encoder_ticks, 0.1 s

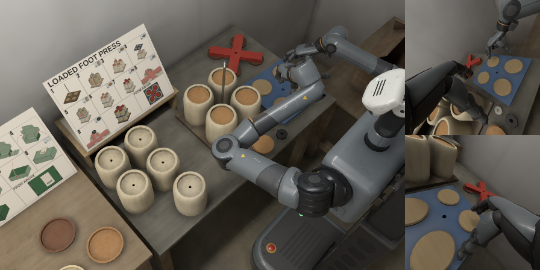R joints -5 60 4 110 73 -61 -2, 520 -395 93, -4 18 -98, 96 30 2, 96, tips 17 -13 122, 29 103 125, 6 107 124, -13 40 66. L joints 70 23 -62 121 43 -94 67, 430 -152 259, 2 1 -100, -84 55 -1, 96, tips 17 13 122, 29 -106 123, 6 -107 125, -13 -40 67. Torso joints 574. Base. Camera 0 740 1399, 37 -38 -84, -72 -70 0
1994,2730,2096,3300,2878,1350,2026,96,17,-13,122,29,103,125,6,107,124,-13,40,66,2849,2305,1346,3430,2539,976,2812,96,17,13,122,29,-106,123,6,-107,125,-13,-40,67,574,0,0,2048

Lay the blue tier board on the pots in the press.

1999,2719,2098,3244,2837,1371,2091,96,17,-13,121,29,107,123,6,107,124,-13,40,66,2817,2266,1260,3387,2438,966,2920,96,17,13,122,29,-107,124,6,-107,125,-13,-40,66,574,0,0,2048
